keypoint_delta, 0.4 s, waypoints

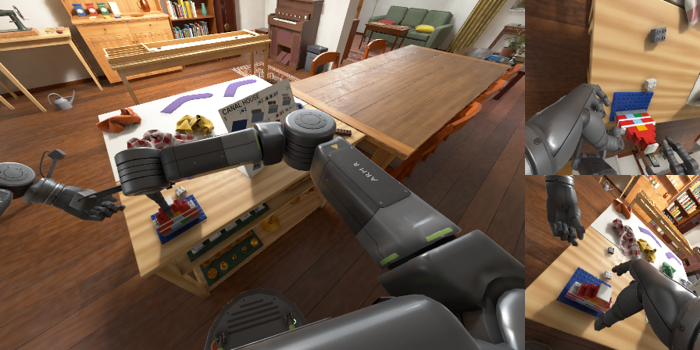R -273 421 278, 0 100 0, -57 0 82, 96, tips 15 -12 123, 23 105 125, 6 105 125, -10 40 66, -21 39 60. L -428 476 289, 97 25 -3, 24 -95 -18, 28, tips 16 -17 107, 16 -76 108, 6 -43 74, -10 -40 66, -21 -39 60. Base. Head -13 46. Camera 587, 1 75 66, 100 -1 0

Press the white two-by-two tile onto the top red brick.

R506501491493501512509501486t500509501i501488501m500487500r500500500l500500500 L500500500501496499499504501t499500500i500500500m500500500r500500500l500500500 B500500500
